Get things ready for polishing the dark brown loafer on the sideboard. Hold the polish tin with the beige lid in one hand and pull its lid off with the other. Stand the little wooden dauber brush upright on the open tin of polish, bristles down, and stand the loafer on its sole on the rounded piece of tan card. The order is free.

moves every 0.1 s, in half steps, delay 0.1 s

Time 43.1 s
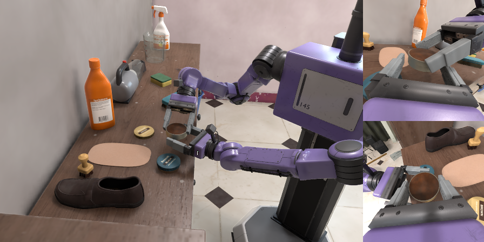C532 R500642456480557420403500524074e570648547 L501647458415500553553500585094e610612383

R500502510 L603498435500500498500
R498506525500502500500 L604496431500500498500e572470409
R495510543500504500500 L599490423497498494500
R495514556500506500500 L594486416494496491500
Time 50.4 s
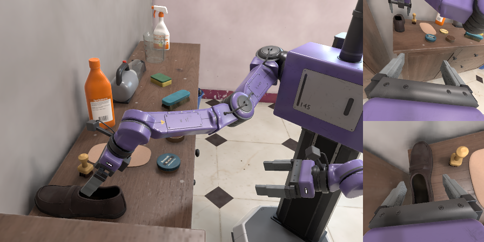C532 R443643393440580497504507600094e545609442 L560635394415537538541500591094e675576345

R484542488
R491546493
R494544499
R498538498
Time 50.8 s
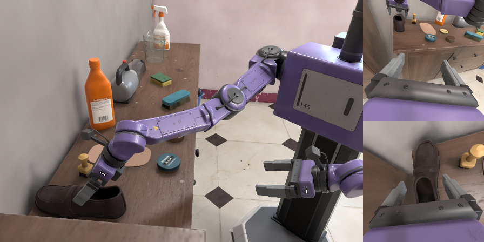C532 R439649390438578494504511599094e539606445 L560635394415537538541500591094e675576345

R500524500
R500510500
hold
hold
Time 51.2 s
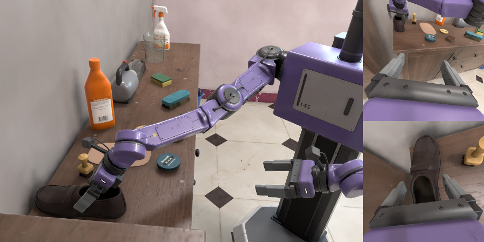C532 R439654390438578493503511599094e538607447 L560635394415537538541500591094e675576345

hold
R500500500500500500460
R500500500500500500460
R500498500500500500460
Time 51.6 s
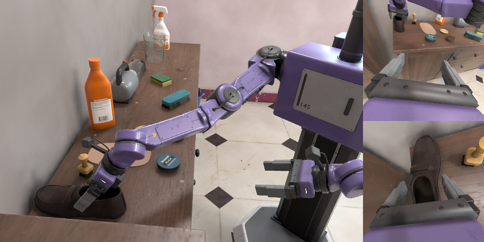C532 R439654390438578493503511599074e537607447 L560635394415537538541500591094e675576345

R500498500500500500490
R500498500500500500490
R500498500500500500490
hold
hold
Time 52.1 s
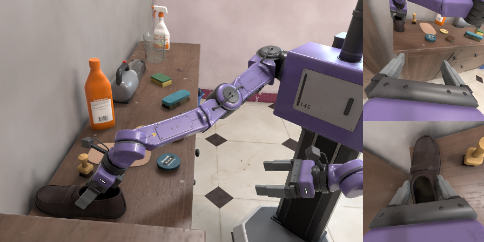C532 R439654390438578493503511599068e537606447 L560635394415537538541500591094e675576345

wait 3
Re509492492
hold
Re509482492
hold
